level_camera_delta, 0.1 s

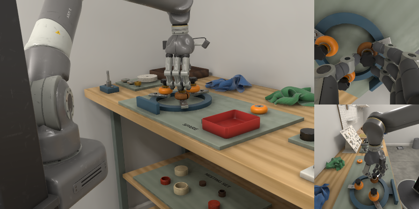R 74 285 1230, 0 100 0, -36 0 -93, 29, tips 0 -25 175, 30 21 177, 0 27 178, -30 21 177. Base. Camera 390, -2 28 96, 100 6 0

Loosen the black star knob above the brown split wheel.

R499500500500444500485t500506498i500500500m500492498r500500500 B500500500
